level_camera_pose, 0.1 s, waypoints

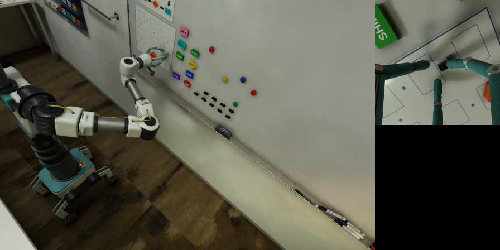R -11 709 1059, 63 12 77, -71 50 50, 34, tips 0 -23 199, 22 12 198, -19 12 200. Base. Camera 1819, 15 79 59, 98 -19 0
R497677515563512577429550550034t500500500i500500500m500500500 B500500500

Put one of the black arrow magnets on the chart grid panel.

R498677515563508577431550552034t500499500i499500502
